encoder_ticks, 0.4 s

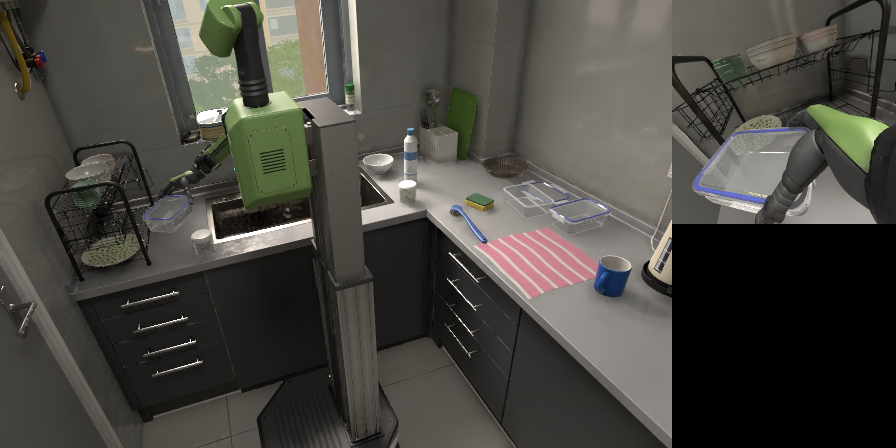R joints -34 72 58 44 127, 367 -580 984, 41 64 -65, 86 -51 3, 96, tips 16 -26 117, 21 112 120, 3 106 124, -13 108 121. Torso joints 825. Base. Camera 159 1035 1710, -22 -83 -51, -95 30 -8
1657,2872,2711,2551,3489,96,16,-26,117,21,112,120,3,106,124,-13,108,121,825,0,0,2048

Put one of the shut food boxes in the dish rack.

1700,2852,2702,2393,3579,96,14,3,125,20,84,126,4,94,125,-12,104,122,823,0,0,2048
